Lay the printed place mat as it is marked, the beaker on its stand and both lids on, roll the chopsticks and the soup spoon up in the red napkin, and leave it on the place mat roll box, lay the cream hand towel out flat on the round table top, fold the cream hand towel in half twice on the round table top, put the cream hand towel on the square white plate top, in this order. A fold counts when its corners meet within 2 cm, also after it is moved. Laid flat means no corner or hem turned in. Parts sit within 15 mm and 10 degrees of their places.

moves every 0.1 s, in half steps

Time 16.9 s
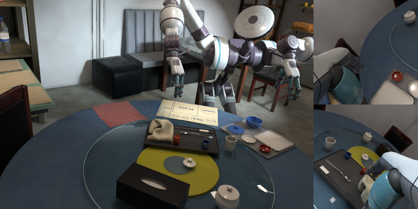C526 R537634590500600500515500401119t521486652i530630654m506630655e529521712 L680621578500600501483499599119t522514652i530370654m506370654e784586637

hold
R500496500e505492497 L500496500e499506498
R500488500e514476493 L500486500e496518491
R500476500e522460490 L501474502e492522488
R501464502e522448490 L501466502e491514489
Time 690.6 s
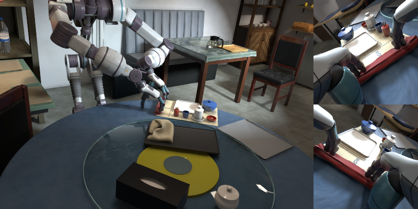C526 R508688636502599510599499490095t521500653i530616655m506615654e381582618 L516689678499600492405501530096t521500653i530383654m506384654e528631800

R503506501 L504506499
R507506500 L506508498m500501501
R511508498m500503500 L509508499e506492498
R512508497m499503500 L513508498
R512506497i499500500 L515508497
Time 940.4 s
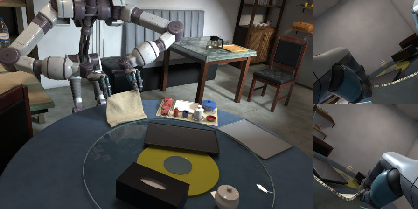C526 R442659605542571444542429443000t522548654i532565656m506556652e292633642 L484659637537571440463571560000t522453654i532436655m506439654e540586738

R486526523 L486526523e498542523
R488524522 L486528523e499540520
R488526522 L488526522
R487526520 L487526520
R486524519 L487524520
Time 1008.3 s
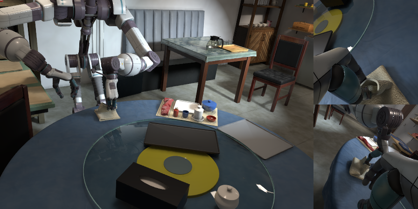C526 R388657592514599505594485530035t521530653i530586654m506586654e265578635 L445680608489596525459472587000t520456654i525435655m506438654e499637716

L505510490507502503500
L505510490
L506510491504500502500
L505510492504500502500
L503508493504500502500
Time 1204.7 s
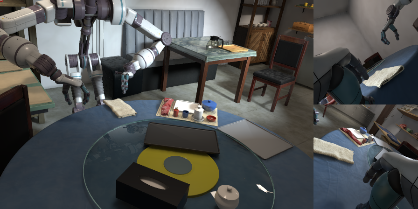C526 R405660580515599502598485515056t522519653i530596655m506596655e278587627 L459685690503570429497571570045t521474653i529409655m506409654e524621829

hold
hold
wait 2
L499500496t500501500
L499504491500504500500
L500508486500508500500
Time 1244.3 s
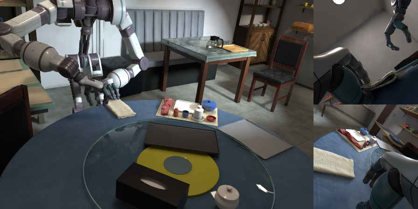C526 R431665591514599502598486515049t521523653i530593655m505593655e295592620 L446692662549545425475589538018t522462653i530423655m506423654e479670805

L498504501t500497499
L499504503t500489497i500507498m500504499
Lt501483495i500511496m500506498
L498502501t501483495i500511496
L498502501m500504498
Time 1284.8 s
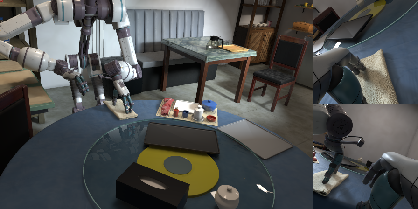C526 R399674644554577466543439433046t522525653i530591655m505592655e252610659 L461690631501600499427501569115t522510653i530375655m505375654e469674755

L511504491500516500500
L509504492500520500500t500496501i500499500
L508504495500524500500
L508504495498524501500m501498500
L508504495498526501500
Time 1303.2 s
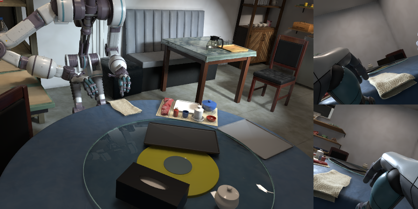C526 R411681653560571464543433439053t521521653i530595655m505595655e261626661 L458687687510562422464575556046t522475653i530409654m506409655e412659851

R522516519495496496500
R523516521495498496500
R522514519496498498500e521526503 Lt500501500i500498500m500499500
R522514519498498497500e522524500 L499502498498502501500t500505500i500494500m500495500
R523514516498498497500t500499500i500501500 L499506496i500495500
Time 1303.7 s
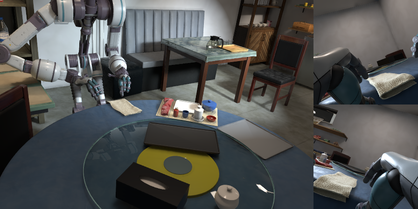C526 R418685658564567463541429443053t521521653i530595655m505595655e266633663 L458687687509562422464575555052t521478653i530406655m506406655e412659851

R523516514m500501500 L498512494498502504500
R523514509499498498500t500499500 L497516492498502504500
R522514507 L496518491496502505500
R520514506 L497520488496504505500
R521514503 L497520488496504505500
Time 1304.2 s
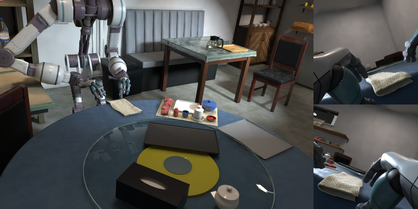C526 R423689661565566463541428444055t521520653i530596655m505596655e271639664 L457691684505560420462575554056t521480653i530404655m506404655e412661849

R521512503 L498520489496504505500
R514508503 L498514494
hold
hold
hold
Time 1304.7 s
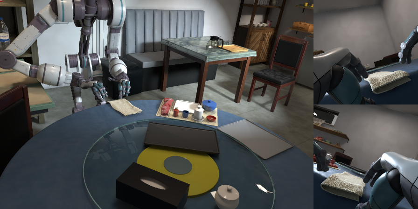C526 R426690661565566463541428444055t521520653i530596655m505596655e273642665 L457693683503559419462575553056t521480653i530404655m506404655e412662847

R508506502 L498506494499502503500
R517512503 L498512489498502504500
R522516505 L499514484
R522514505 L501508483
R521514503e522514497 L500504481
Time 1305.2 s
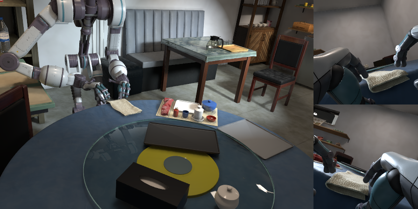C526 R429693662565566463541428444055t521520653i530596655m505596655e277645666 L457695680501558419461575553056t521480653i530404655m506404655e413664844

R520512501 L501502483
R521508499 L501500480
R518506495 L502500482
R515502490 L502498482
R514500488 L502500482
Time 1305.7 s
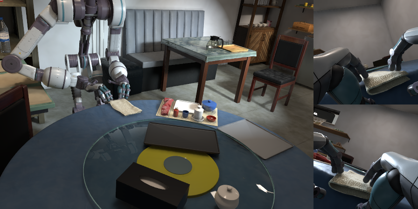C526 R434695661565566463541428444055t521520653i530596655m505596655e281648665 L457696676501558419461575553056t521480653i530404655m506404655e415667840

R513500487 L501500480
R513500487 L501500480
R513500487 L502500482
R513500487 L502500482
R513500487 L502500482498502501500
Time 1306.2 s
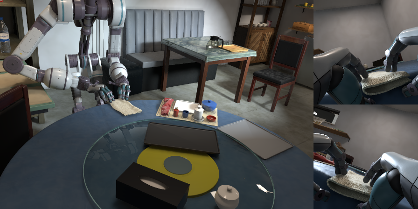C526 R438695657565566463541428444055t521520653i530596655m505596655e284649664 L457696670501558419461575553056t521480653i530404655m506404655e417669837

R513500487 L501500480t500496500i500502500m500502500
R513500487e514500488 L502498484t500493500i500505500m500505500
R514498488t500502500i500497500m500498500 L501496487m500505500
R511496491t500505500i500494500m500495500 L500492493t500496500i500505500m500505500
R507494496t500505500i500494500m500495500 L499490498t500497500i500502500m500501500
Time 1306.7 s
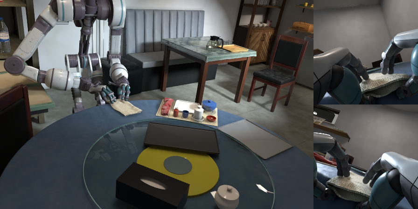C526 R441695655565566463541428444051t521522653i530593655m505594655e286649662 L458695667501558418461575553044t522474653i530409654m506409655e419671834

R503492498t500505500i500495500m500495500 L498486501t500490498i500506499m500503499
R500488500i500497499m500499499 L497486502t501483496i500510498m500506498
R497486502t501511498i500492498m500496499 L498486501t501487497
R497486502t501517496i500488497m501494498 L499488503t500496500i500504500m500503500
R499492503t501513497i500491498m501495499 L499490503t499503501i500499501m500501501
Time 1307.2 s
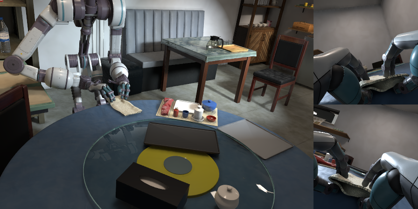C526 R441692655565566463541428444029t522534652i530582653m506587653e286648662 L457692667500558418461575553021t523459651i530419653m506415653e421670835

R500494500t499493502i500507502m500501501 L498494501t499504502
Rt498489502 Lt500503501m500501500
Rt498488502 Lt500502501m500501500
Rt499495500i500502500 L500500500t500502500
Rt500501500
L500500500t500502501i500499501
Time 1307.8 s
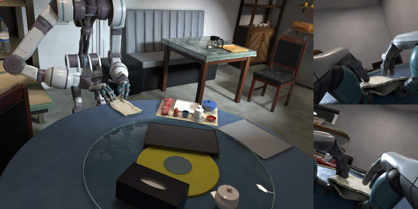C526 R441691655565566463541428444041t521526653i530588655m506588654e286648662 L457691668500558418461575553027t522464652i530418654m506416654e421670835

R500500500
hold
Lm500501501
Rt500503500i500498500m500498500 Lt500498499i500502499m500502500
R497498502m500499500 L501498502t500497499
R496498505t501507499i500496500m500498500 L501496502t500495499i500503499m500502499
R496498505t500503500m500497500 L499496503t500492498i500505499m500503499
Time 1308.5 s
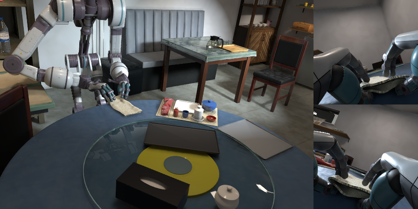C526 R440691655565566463541428444032t522532653i530585655m506586654e285648662 L457690668500558418461575553022t522462652i530420654m506418654e421670836

R498498504t500504500i500495500m500495500 L498498504t501488497i500508498m500504499
R497498502m500495500 Lt501489497i500507498m500504499
Rt500503500m500499500 L499500503t501492498i500505499m500503499
R497500502t500508498i500494498m500498499 L499498503t500495499i500503500m500503500
R498500504t500502500i500497500m500497500 L498498504t500496499i500503500
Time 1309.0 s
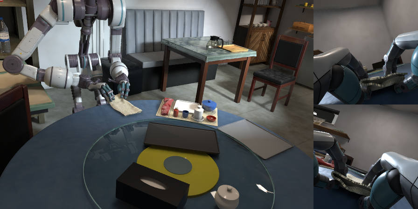C526 R440691656565566463541428444020t522539652i530578654m506581654e285648662 L457690669500558418461575553005t523451650i530427652m506424653e421670836

R498500504t500503500i500497500m500496500 L498500504t500495499i500504499m500503500
Ri500498501m500496501 Lt500494499i500505499m500503500
R498500501t500503500i500497500m500495500 L499502503
R497502502t500503500i500496500m500495500 L499502503t500494498i500506498m500503499
Rt500503500m500496500 L499502503t500493498i500507498m500503499
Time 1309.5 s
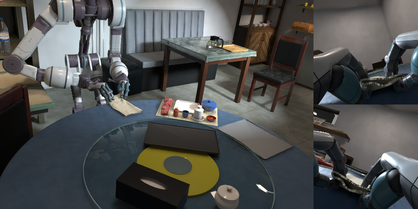C526 R439691657565566463541428444012t522541653i530574654m506574654e284648663 L457690669500558418461575553002t523450651i530427653m506427653e420669837

R498502504t500503500i500496500m500496500 L499502503
Rt500503500 L499502503
R498500504t499503500i500496500m500496500 L499502503t500492498i500508498m500502500
Rt499503500i500495500m500495500 L499500503
R497502502t500504500i500495500m500494500 L499500503t500492497m500503499
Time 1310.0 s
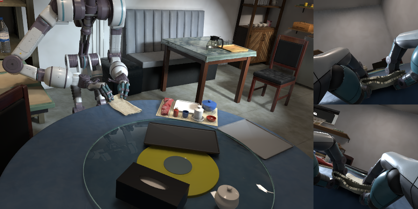C526 R439691657565566463541428444004t521544653i530570655m506569655e284648663 L456691670500558418461575553002t523450651i530427654m506428653e420669837

Rt500504500i500494500m500494499 Lt500491497i499509498
Rt500506500i500493499m500493499 Lm500503499
Rt500502500i500492499m500497499
Rt500510497i500492497m500495497 Lt501489496i500509497m500503499
Rt501518494i499488495m501492496 Lm500503499
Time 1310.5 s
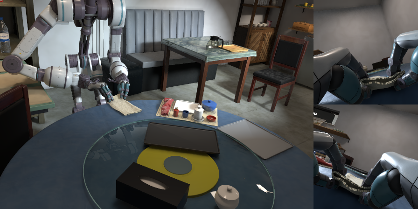C526 R438691657565566463541428444002t522544654i530566656m505566655e284648663 L456691670500558418461575553001t522451652i530429654m506429653e420669838

Rt501523493i499485495m501491496
hold
hold
Ri499485494m501491496
hold
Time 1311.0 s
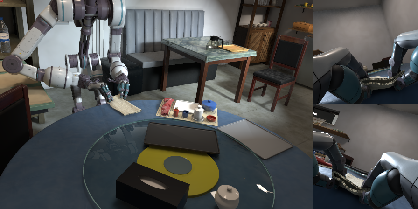C526 R438691657565566463541428444001t522543655i529565655m506564655e284648663 L456691670500558418461575553001t523451652i530429654m506430653e420669838

R500500500t502523492
R500498500 L500498500503500501500
R502494499501500502500 L502492499
R503490498502500503500 L502488499504500502500
R502486496 L502486496505498504500
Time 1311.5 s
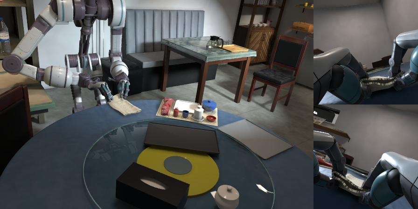C526 R439689657564568463542429443000t521543655i529564655m506563655e284648663 L456689670500559420460574555001t523451652i530429654m506430653e422669838

R502484496504500502500 L502484496505500504500
R503482498 L503482498505500504500
R503482498 L503482498505500504500
R502482496502500503500e503490486 L504482495506500506500
R504482495505500504500 L506484494508500505500
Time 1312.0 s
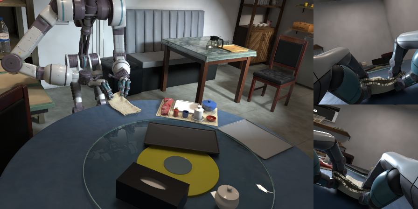C526 R439686657563569465543431442000t521543655i529564655m506562655e284646661 L457686669498563422457570558001t522451652i530429654m506430653e431668839

R507482493506500506500 L507482493508500505500
R506484491509500506500 L507484493509500506500
R508482487509500506500 L508480490510500508500
R510480486510500508500 L510482489511500510500
R512482485511500510500 L510484489511498510500
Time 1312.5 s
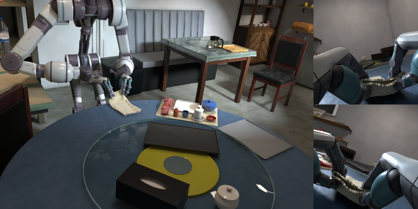C526 R441681654559576471547439437000t521542655i529564655m506562654e286644657 L459681667493569428452561563001t522451652i530429654m506430653e446668837

R510482486513498508500 L511482488511498510500
R512484485514498510500 L510484486513500508500e568498477
R512484485514500510500 L512484485513500508500e576496474
R515486483514500510500t502525492 L515486486513500508500e569496470
R515488483514498510500 L513486484514500510500
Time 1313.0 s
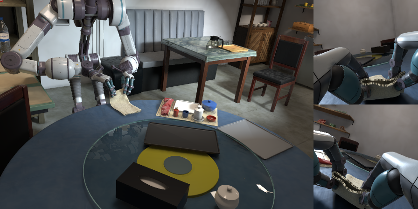C526 R444678650552583480552451430000t521542655i529563655m506562654e290640650 L462678664488576436448550569001t522451652i530429654m506430653e461668831

R517488482515498512500 L515486483514500510500
R517486482515500512500 L515486483515500512500
R516488480515500512500e529474464 L515488483515500512500
R516488480515498512500 L515488483514500510500
R516492477515498512500 L517490482514500510500
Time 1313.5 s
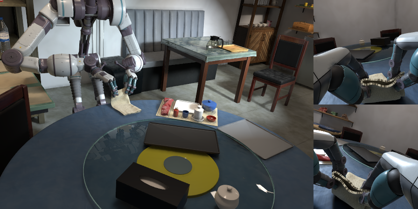C526 R448675647545589491557464426000t521542655i529563655m506562654e296634641 L465675660482581445444537574001t522451652i530429654m506430653e475667822

R517494479512498511500 L517494482515500512500
R517496479512500511500 L516494480515498512500
R517496479514500510500 L516496480514498510500
R513496484513500508500 L512496485510500508500
hold
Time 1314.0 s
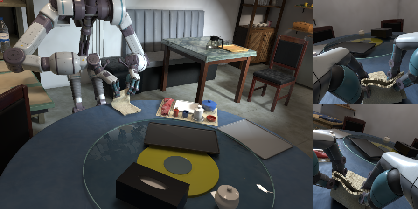C526 R452674642536593502560479423000t521542655i529563655m506562654e303630635 L468674656474585455440523577001t522451652i530429654m506430653e483667811

hold
hold
hold
hold
R508500490505498504500 L507500493505500504500
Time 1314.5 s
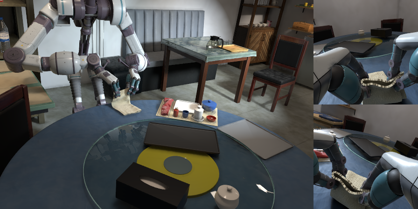C526 R452674642536593502560479423000t521542655i529563655m506562654e303630635 L468674656474585455440522577001t522451652i530429654m506430653e484667811

R513500484510498508500e524480477 L513498484513500508500e530494466
R519498478512500511500 L517498479514498510500e535492455
R519502478512500511500 L517500479514498510500e530492459
R518502481514498510500 L517504482514500510500e522494464
R516504480511498510500 L515504483511500510500e519496464
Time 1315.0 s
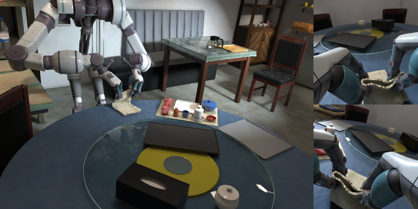C526 R456674637528595513562493422000t521541655i529562655m506561654e310625630 L472674652467587465438508578001t522451652i530429654m506430653e490665802

R516508480511500510500 L515506483511500510500
R517508479511500510500 L515508483511500510500
R518506481510498508500 L517504482510500508500
R517508482510498508500 L515508483512500507500
R513508484509500506500 L513508484510500508500
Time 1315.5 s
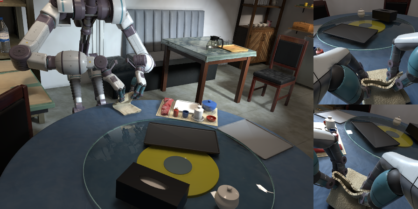C526 R460677633520595522563505422000t521541655i529562655m506561654e316623627 L476676648461588473438496578001t522451652i530429654m506430653e494664794

R513508484509500506500 L512508485509498506500
R513510487506500506500 L511508488506498506500
R512510485506500506500 L511510488506500506500
R510510486506500506500m500495498 L511510488506500506500
R511510488506498506500e519490492 L511510488507500503500
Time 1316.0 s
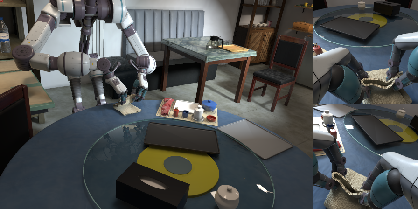C526 R463679630515595528562512423000t521541655i529562654m506561654e321622625 L479679645456587478438488577001t521451652i530429654m506430653e496664788

R511512488505498504500e517492494 L510510489507500503500
R511512488505500504500e516494495 L511510488505498504500
R508512487504500502500 L510510489505498504500
R508508490504500502500 L508510490505500504500
R506510491 L509510492
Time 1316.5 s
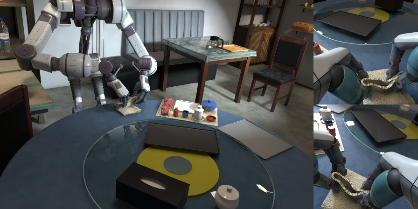C526 R465682627513594532562517424000t521541655i529562654m506561654e325621624 L481682642453587482438482576001t521451652i530429654m506430653e497663784

R507510493502500503500 L509508492502500503500
R507512493 L507506493
R507510493501500502500 L507506493503498501500
R504508495503500501500 L506506494
R502504496 L502504496501500502500
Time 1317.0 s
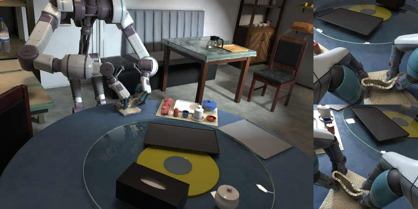C526 R467684625511594533562520424000t521541655i529562654m506561654e328621624 L483683640453586483437481576001t521451652i530429654m506430653e497663781

R501502497
L500500500
hold
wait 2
L500500500499500498500
R501502497497498499500 L500502500498500497500
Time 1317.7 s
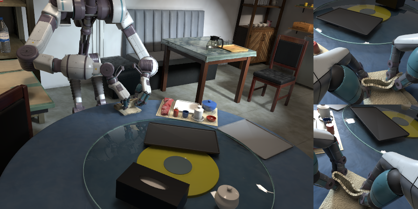C526 R467684625511594533562519424000t521541655i529562654m506561654e328621624 L483683640452586483438481576001t521451652i530429654m506430653e497663781

R501504494496498498500 L499502498495500496500
R500504493495500496500 L496502498495500496500
R500504493494500494500 L496500498494500494500
R502504492494500494500 L496500498494500494500
R502504492494500494500 L497502499492500495500
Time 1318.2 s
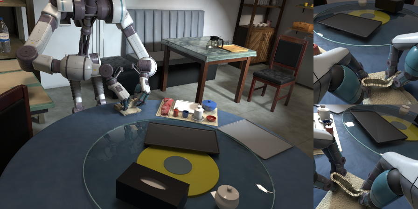C526 R467685623515595529563514424000t521541655i529562654m506561654e327622625 L482684640456587479437487577001t521451652i530429654m506430653e496664783

R502504492495500496500 L496502498492500495500
R501504494495500496500 L499502498495500496500
R501506494 L499502498496500498500
R501508497
R501506497 L500504500499500498500
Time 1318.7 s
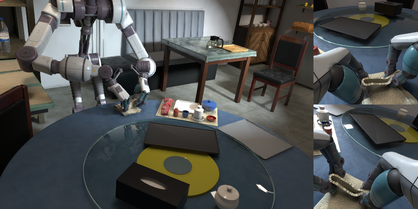C526 R468687622517595526563510423000t521541655i529562654m506561654e326623626 L482684639458587475437492577001t522451652i530429654m506430653e494665785

R502504499
R502504499 L500502500
hold
hold
hold
R500500500495500496500t502524493i500490497m500496498 L500500500496500498500t501490497
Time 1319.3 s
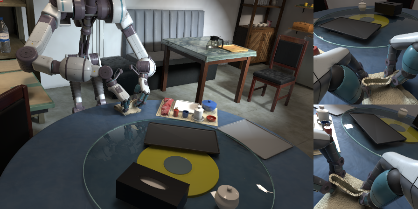C526 R468687622517595526563510423000t521541655i529562654m506561654e326624626 L482685639459588475437492577001t522451652i530429654m506430653e494665785

R498500501491500494500t501519495i500495498m500499499 L500500500493500493500t501497499i500503499m500500501
R498500504490500492500t501509497i501504500m500506500 L503498498490500492500t500506501i500497500m500496501
R498500501490500492500t500508498m500504500 L506498494490500492500t500507501i500497500
R498502501490500492500t500505498i500504499m500506500 L507498493490500492500t500511502i500493501m500493501
R501502502490500492500t500505499i500501499e487508506 L504500495490500492500t500505501i500497501m500498501
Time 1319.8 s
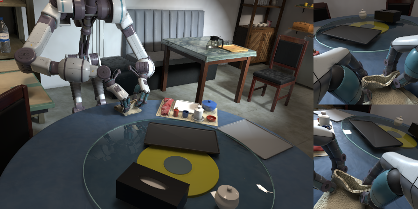C526 R468687622523596518564499423002t521546654i530570655m506568654e323626628 L483684638465588468437503577016t521460653i530424654m506424654e492666788

R503500501490500492500t500501498i500503498m500507499 L503498498490500492500t500505500i500496500m500496500
R502500499490500492500t500502499i500501499m500503500 L502500499490500492500t500501500i500499500m500499500
R501498497490500492500t500497499i500504499m500503501 L503498498490500492500t500504500i500496500m500496500
R502500496490500492500t500497499m500501500 L501500497490500492500t500501500i500499500m500498500
R504500495494500494500t500492499i499507499m500505500 L504498495t500504500i500496500m500495500
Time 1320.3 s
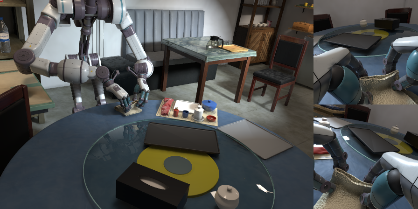C526 R468686621529595511564490423009t521544652i530574654m506573655e320629629 L484684637470587461437513577023t521464653i530420655m505420654e490667791

R504502495t500495500i500502501m500502500 L504502495t500501500i500499500m500499500
R504500495t500492500i500503501m500505500 L506500494t500504500i500496500m500496500
R504502495t500492501i500503501m500504500 L504502495t500501500i500499500m500499500
R504500495t500488500i500506500m500507500 L504500495t500505500i500496500m500496500
R503500498t500492501i500503500m500503500 L502500496t500501500i500499500m500499500
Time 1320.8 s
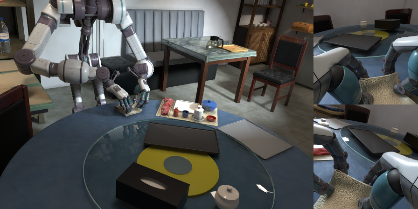C526 R469687620530595510563488424029t522532652i530582654m506581654e320629630 L485684635471587460437514577032t521468653i530416655m505416654e490667790

R503500498t499491500i500504500m500505500 L504500495t500504500i500496500m500496500
R504500495t499493501i500503500 L504500495t500501500i500499500m500499500
R504500495t500490500i500506500m500507500 L504500495t500504500i500496500m500496500
R504502495t500493501i500504500m500503500 L504500495t500501500i500499500m500499500
R504502495t500491500i500505500m500505500 L504500495t500504500i500496500m500496500
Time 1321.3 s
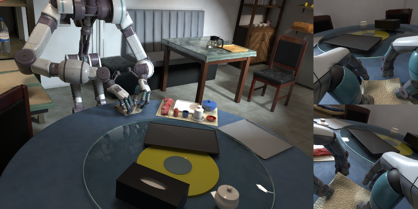C526 R470686619530595510563488424044t522523653i530588655m506588654e321629629 L486684634471587460437514577038t521471653i530413655m505412655e490667789

R504500495t500490500i500507500m500507500 L505500497t500507500i500494500m500494500
R504500495t500488500i500509500m500509500 L503502498t500510500i500491500m500491500
Rt499490500 L502500496
R502502499 L502500496
Rt499496500
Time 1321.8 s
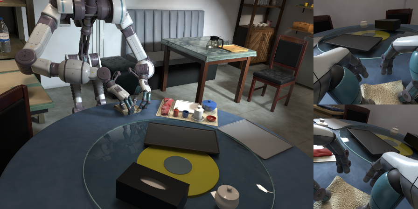C526 R471686618530595510563488424063t522513653i530597655m505597655e322629629 L487684633471587460437514577057t521481653i530403655m505403655e491667788

Rt499498500
Rt499499500
Rt499501501
Rt499501501
Rt499502501
R500500500t499502500
R502498499t499503500 L500498500
R502496499t499503500 L500494500
R502492499t500504500 L500490500
